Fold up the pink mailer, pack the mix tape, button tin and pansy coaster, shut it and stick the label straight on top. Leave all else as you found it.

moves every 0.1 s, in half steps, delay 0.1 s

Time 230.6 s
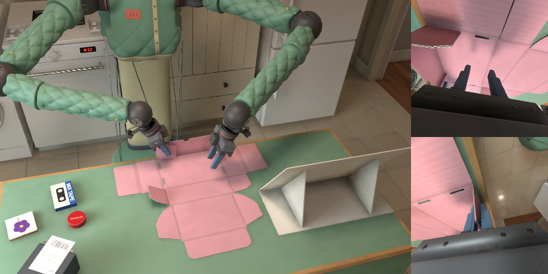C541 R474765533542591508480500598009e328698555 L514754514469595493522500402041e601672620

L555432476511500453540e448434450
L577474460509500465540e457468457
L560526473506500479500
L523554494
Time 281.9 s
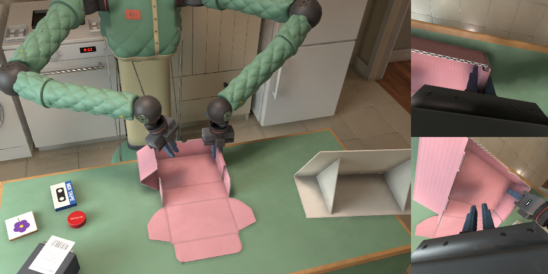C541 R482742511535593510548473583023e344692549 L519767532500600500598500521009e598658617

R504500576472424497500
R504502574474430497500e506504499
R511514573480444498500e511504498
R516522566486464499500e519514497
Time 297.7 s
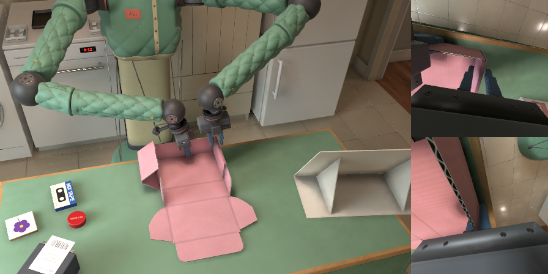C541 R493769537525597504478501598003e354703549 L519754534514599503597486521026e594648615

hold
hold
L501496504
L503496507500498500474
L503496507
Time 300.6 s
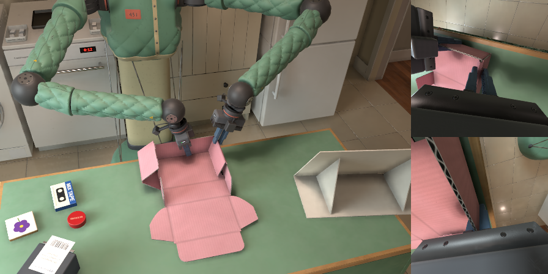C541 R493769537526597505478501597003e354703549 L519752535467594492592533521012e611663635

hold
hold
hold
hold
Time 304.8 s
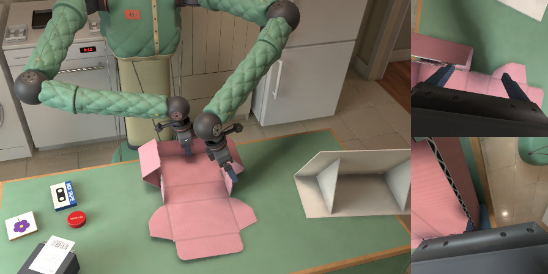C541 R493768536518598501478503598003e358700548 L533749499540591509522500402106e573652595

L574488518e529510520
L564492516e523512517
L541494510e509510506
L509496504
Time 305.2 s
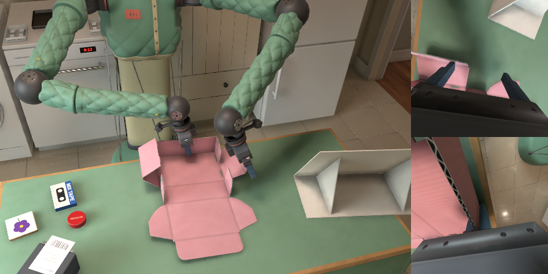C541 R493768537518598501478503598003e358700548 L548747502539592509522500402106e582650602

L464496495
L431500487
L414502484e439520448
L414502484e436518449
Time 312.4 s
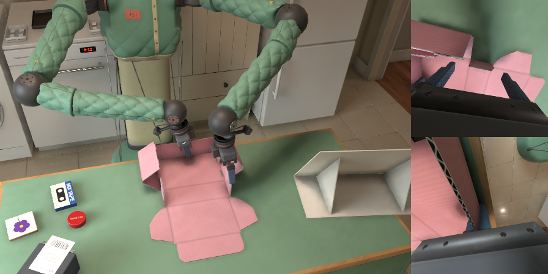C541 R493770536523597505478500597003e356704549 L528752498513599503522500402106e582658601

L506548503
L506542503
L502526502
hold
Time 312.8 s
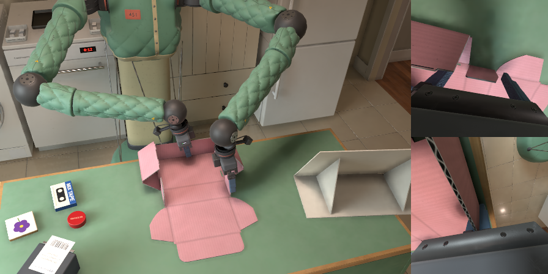C541 R493770536523597505478500597003e356704549 L529763498513599503522500402106e582664600

L498496502
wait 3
L498498502
hold
L498498500
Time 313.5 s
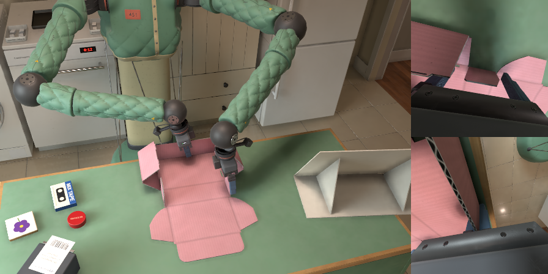C541 R493770536523597505478500597003e356704549 L529764498513599503522500402106e582665600

hold
hold
hold
L494498511
L488500518
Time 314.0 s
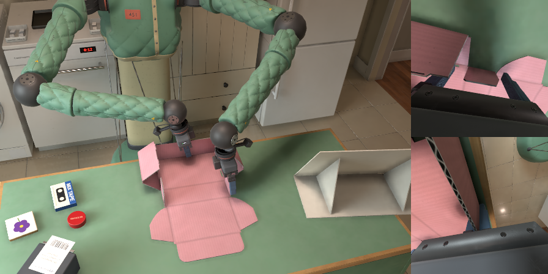C541 R493770536523597505478500597003e356704549 L529764498513599503522500402106e582665600

L490498519
L493496513e490506490
L496490509e490504490
L497486507e488500490
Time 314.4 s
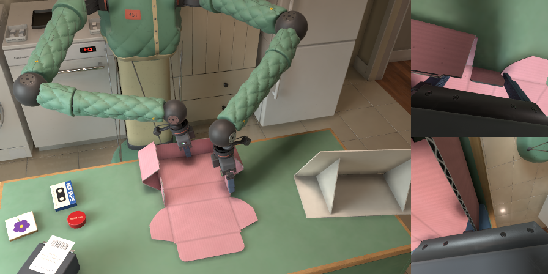C541 R493770536523597505478500597003e356703549 L528764500513599502522499402107e583664601

L496484511502498500500e491506492
L495478513e495506495
L495476517e495500495
L494476521
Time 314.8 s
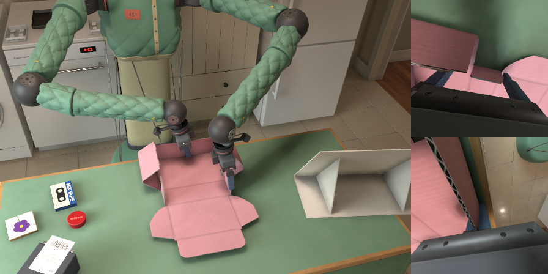C541 R493770537523597505477500597003e356703549 L528761502513599502523499403107e584662602

L493476527
L492476529
L490480531
L490484531
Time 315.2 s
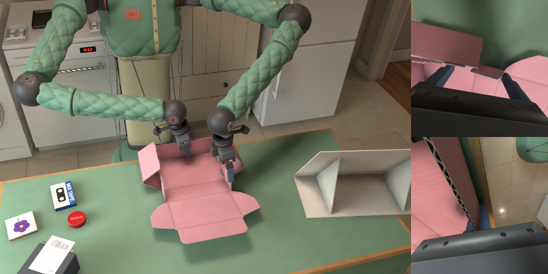C541 R493770537523597506476500597003e356703549 L527756505514599502523498403107e586659605

L494490523
hold
hold
hold
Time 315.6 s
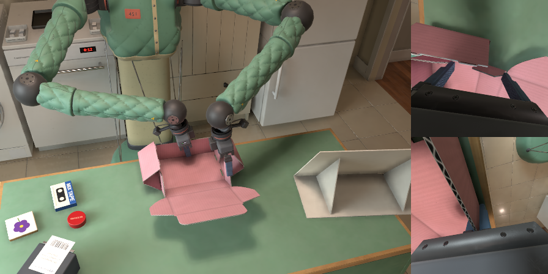C541 R493770537523597506476500597003e356703549 L526753509514599501523498403107e588657607

L493496515504500501497
L491490525504500501488
L492490529
L493486525502500500491e496496497
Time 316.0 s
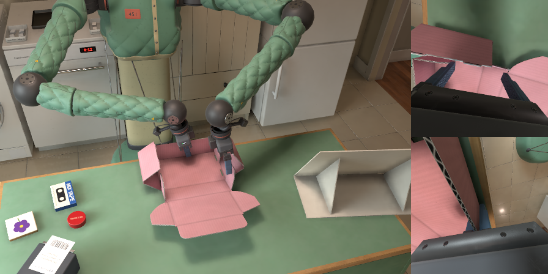C541 R493770537523597506477500597003e356703549 L525752511514599502523499403096e589657608

L491488525
L491492525500500500491
R498504502 L493500527
R498502502 L493502527
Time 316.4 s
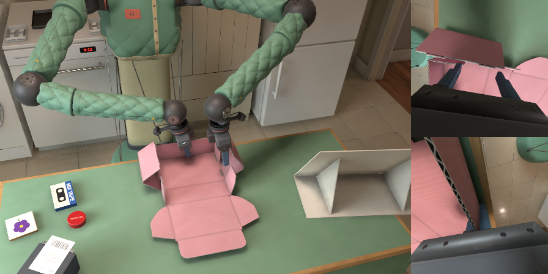C541 R493770537523597505477500597003e356703549 L524751516513599503523499403078e591655610

L491506527
L491508527
L494508521
L495508515500500498472
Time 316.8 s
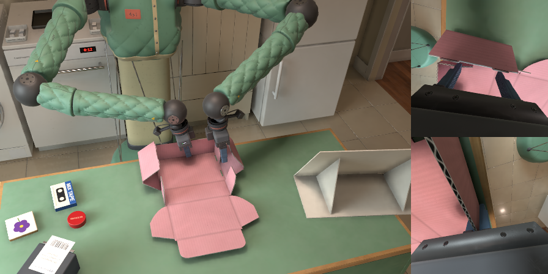C541 R493770536523597505477500597003e356703549 L523753522513599503523500403078e593656612

L496510511
L496510509502500500500
L499510506
hold
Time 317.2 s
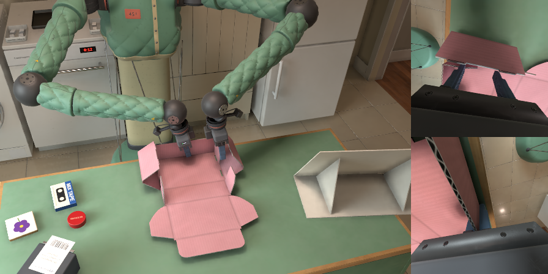C541 R493770537522597506478499598003e356704549 L522753524514599504522501403053e593656612

hold
hold
hold
L500488498
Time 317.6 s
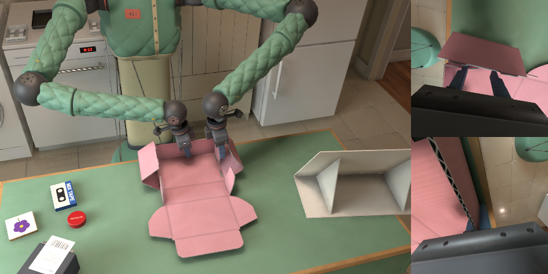C541 R493770537522597506478499598003e356704549 L522753524513599505523502403051e593656612

L501474496496500501540e498492500
L507472487493502515540e512504512
L511482476491502525540
L514490468494502519540
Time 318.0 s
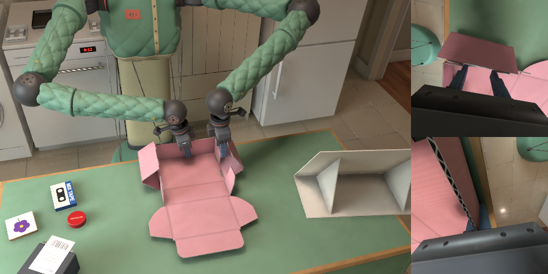C541 R493770536523597505478500598003e356703549 L524750521506600502522501402062e595655614

L516496470499502508537
L527498485
L540504502
L531528508e506522503
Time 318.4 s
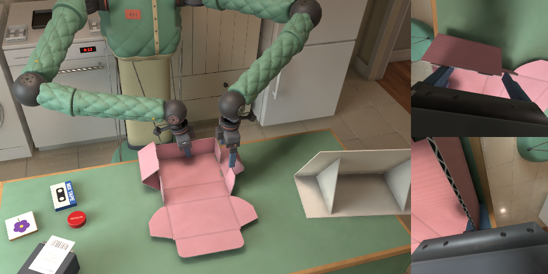C541 R493770536523597505478500598003e356703549 L529750517500600501521501402110e598658617

L509548506e492530486
L482540499e479526472
L463518493e472514466
L455502491
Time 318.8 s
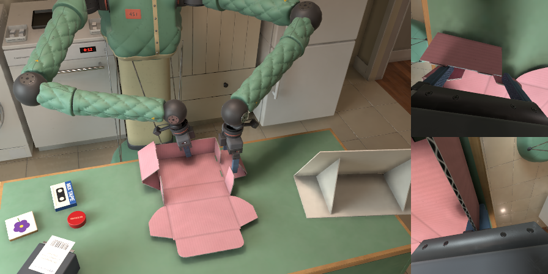C541 R493770536523597505478500598003e355703549 L529758517500600501521501402110e598662617

L460496495
L490496500
L521494508
L525480509
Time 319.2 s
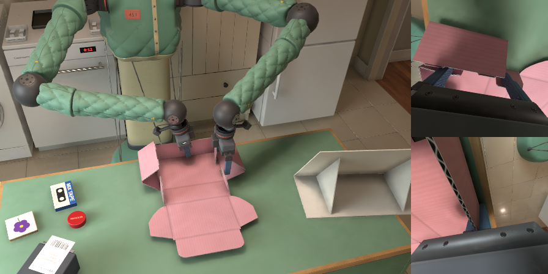C541 R493770536523597505478500598003e356704549 L525758516500600501521500402110e595662613

L507466503
L488458498e488490488
L479460492500500498497e478484477
R496504501 L486474465501500492500
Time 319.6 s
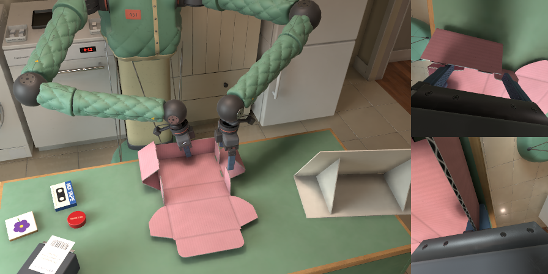C541 R493770536523597505478500598003e355704549 L526751516500600500521500402110e597660616

R496506501 L500490437503500486500
L506498424503500484500
L508508436503500486500e437512437
L507524461e454518455
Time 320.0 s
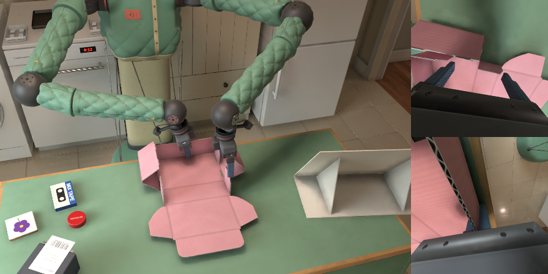C541 R493770536523597505478500598003e356704549 L527750503509600502521501402107e588658606

L507540485499500496500
L508554500
L506550501
L502530502
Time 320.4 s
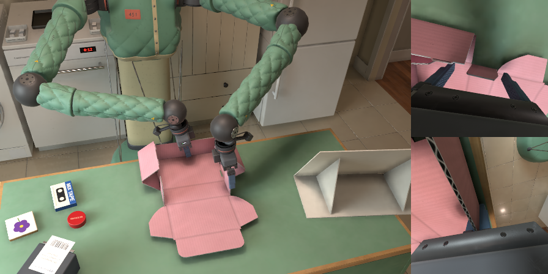C541 R493770536523597505478500597003e356704549 L528759499512599503521500402107e583661602

hold
hold
hold
L497496506497500516500
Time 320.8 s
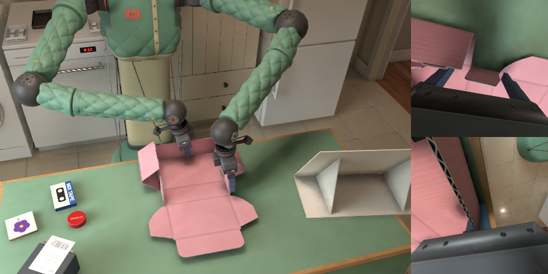C541 R493770536523597505478500597003e356704549 L529762499512599502521500402107e583664601

L497494507494498529500
L500496512496498524500e521524518
Re513504498 L496494511e506512501
L492486511e495504495
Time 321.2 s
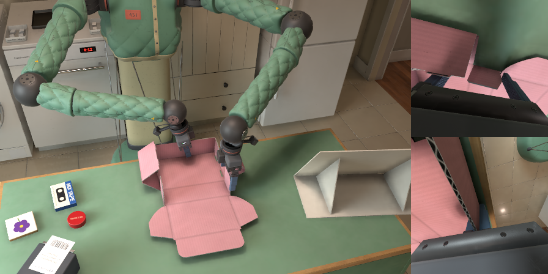C541 R493770536523597505478500597003e355704549 L528762501497600500522500402107e589667606

L493482513
L495480515
L496480520
L496478524
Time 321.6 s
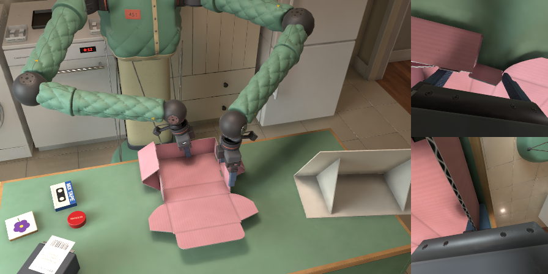C541 R493770536523597505478500597003e356703549 L527758503497600499522500402107e591665608

L494480523
L495488517
hold
L497500506502500500500
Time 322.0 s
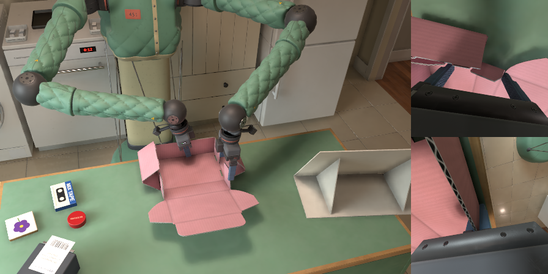C541 R493770537523597505477500597003e355703549 L527755506497600498522499402108e593663611

hold
L499500508
L498498512502500498500
L497494518503500496500
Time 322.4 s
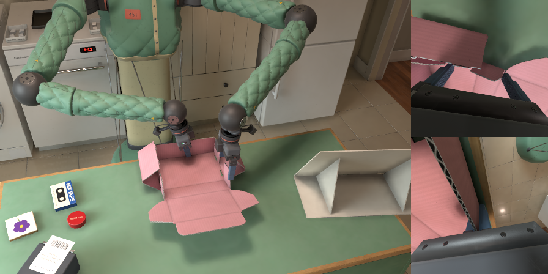C541 R493770537523597505477500597003e356703549 L527755506497600498522499402108e593663611

L494490523
L493490527
L492490529
L492492531e498502498
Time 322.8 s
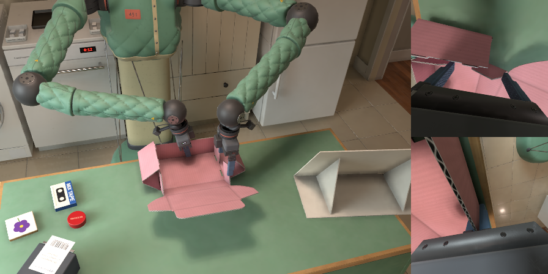C541 R493770537522597505477500597003e356703549 L526753510499600498522498402108e594661612

L492494531e497502495
L492498529e497506495
L494502519e492508490
Le490510488
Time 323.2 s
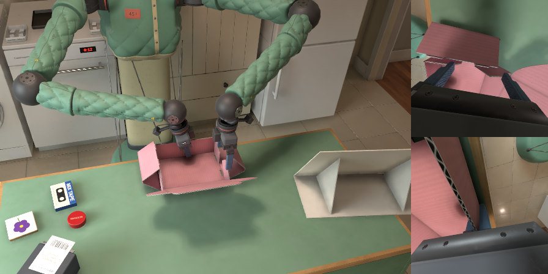C541 R493770537523597505477500597003e356703549 L525751515499600497522497402108e597659615

hold
hold
L497504518506500501497
L493504527
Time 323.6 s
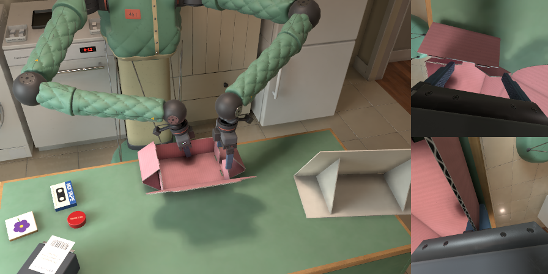C541 R493770537523597505477500597003e356703549 L525751515499600497522498402108e597659615

L492506531
L493510525506502499481
L494512523
L494512523506500501494
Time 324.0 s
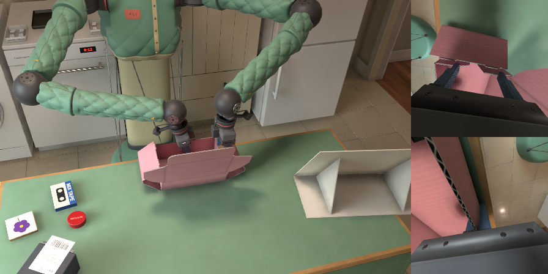C541 R493770537523597505477500597003e356703549 L524750520499600498521498402087e598659617

L496516524
L496518522504500501492
L497520516504500499500
L498518510504500499482
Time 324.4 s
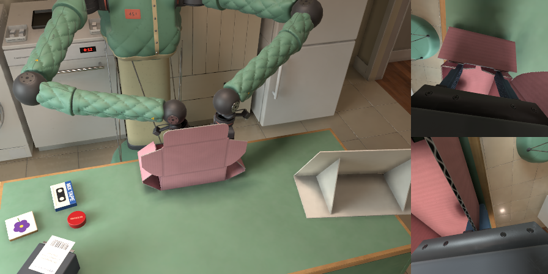C541 R493770537523597505477500597003e356703549 L523752523498600498521498402072e600660619

L499516506504500499500
L500514498
hold
hold
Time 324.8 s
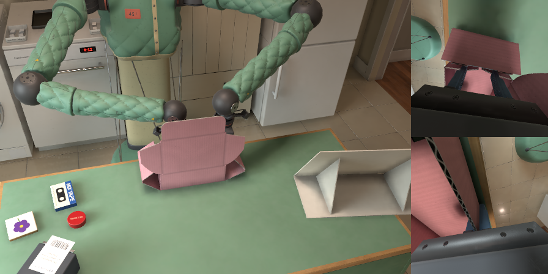C541 R493770537522597506478499597003e356703549 L523753524499600500521500402054e600660619

hold
R498504500498500502533
hold
R498500500
R498492500
R491456496
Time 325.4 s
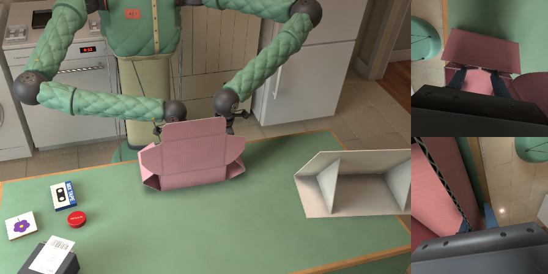C541 R493770537522597506478499597034e356703549 L523753524499600500521500402054e599660618

R478414496498502500514
R469394494500510500500e474450495
R461402491504524501500e468452498
R453412481508548500500
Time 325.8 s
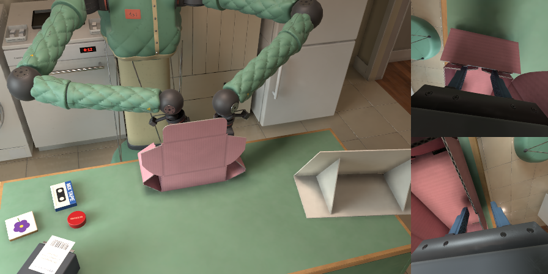C541 R489756535522597505481500598050e352696548 L523753524499600499521499402053e600660619

R442434475514570501540
R433448469521580498540
R424458463526580493521e427500521
R413472453534570484500e406518533
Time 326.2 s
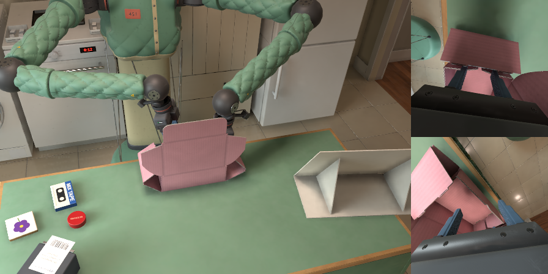C541 R478741530524597504526490596090e340690550 L523753524499600499521499402053e600660619

R410486448537554474500e402540543
R403494445543548467500e399552552
R401498443544548463500e404556557
R413514443544546463500e422564557 L499514504
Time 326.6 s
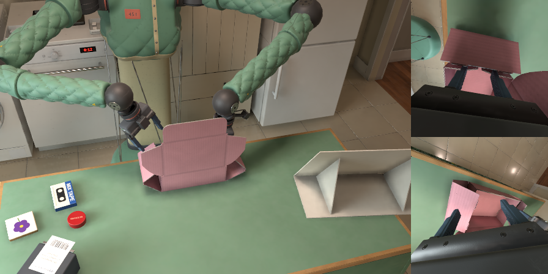C541 R459737519543589515560459569092e318695559 L523753524499600499521499402053e600660619

R431534446543544465500e444568550
R456556453539542469500e468572541
R479570461534538472500e488574532
R510568481524526480500e512562514
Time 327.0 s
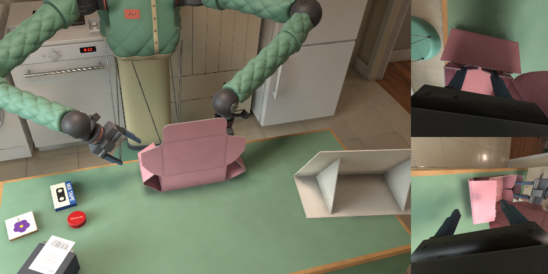C541 R443743507570569521562428530092e303708571 L523753524499600499521500402053e600660619

R531550498510512490500
R529528506503504496500
R513508505
hold
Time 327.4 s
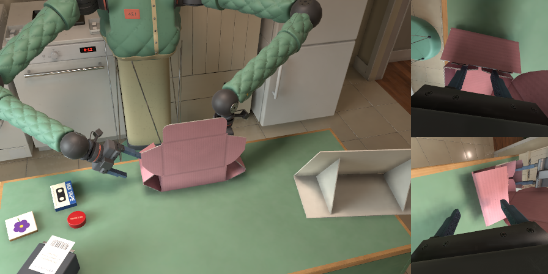C541 R447755505578559519558419513092e304717573 L523753524499600500521500402053e600660619

hold
hold
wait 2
R504498501
hold
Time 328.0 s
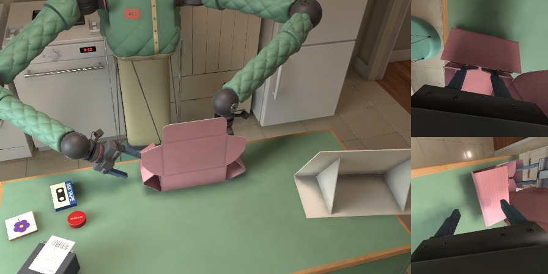C541 R447755505578559519558419513092e304717573 L523753524499600499521500402053e600660619

hold
hold
R526496503500498500500
R550496503
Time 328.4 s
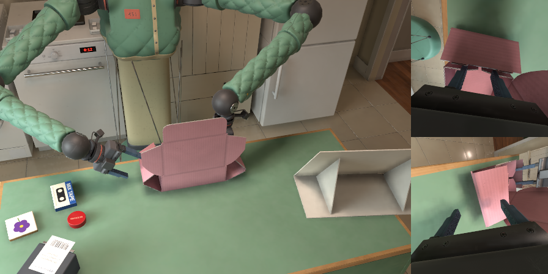C541 R447755505578559519558419513092e304717573 L523753524499600499521500402053e600660619

R560496507500498500500
R555494512500498502497
R542490512497500504500
R535488511497500507488e533484476
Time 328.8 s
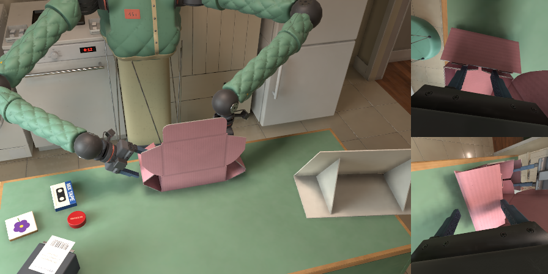C541 R458755506578559520558420514088e312718569 L523753524499600500521500402053e600660619

R531488510498500510500
R531486510498500510490
R532492512496500511500
R537494511495500515489
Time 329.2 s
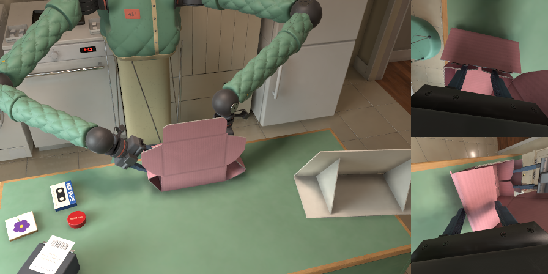C541 R465753508574564519563424516067e317714565 L523753524499600499521500402053e600660619

R533502510494500519500
R523504506494500521500
R509502504497500514500
R507500503499500504500
